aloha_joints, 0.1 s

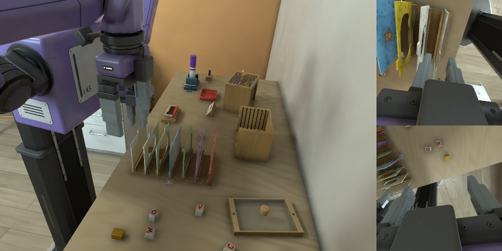R joints 152 61 59 124 -14 -118 97, 361 -224 340, 0 0 -100, 0 -100 0, 94. L joints 156 3 57 139 -28 -42 17, 232 23 154, 0 0 -100, -99 -15 0, 28. Torso joints 746. Base. Camera 597 -599 593, -26 80 -53, 94 33 4
[2.717, 0.059, 0.993, 2.433, -0.495, -0.730, 0.294, 0.30, 2.647, 1.073, 1.030, 2.169, -0.247, -2.067, 1.691, 1.00, 0.746, 0.000, 0.000, 0.000]

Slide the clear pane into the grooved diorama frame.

[2.699, -0.004, 0.962, 2.433, -0.551, -0.645, 0.297, 0.30, 2.647, 1.072, 1.030, 2.170, -0.247, -2.066, 1.691, 1.00, 0.746, 0.000, 0.000, 0.000]
